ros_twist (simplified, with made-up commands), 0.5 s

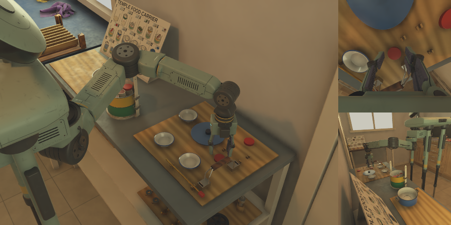R 722 -156 833, 0 0 -100, 81 -59 0, 52. Base. Camera 36 -776 1742, 46 63 -63, 80 -59 0

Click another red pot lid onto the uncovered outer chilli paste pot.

twist: {linear: {x: 0.000, y: -0.001, z: -0.044}, angular: {x: 0.00, y: 0.00, z: 0.00}}
gripper: {position: 0.052}
cmd_vel: {linear: {x: 0.000, y: 0.000}, angular: {z: 0.000}}
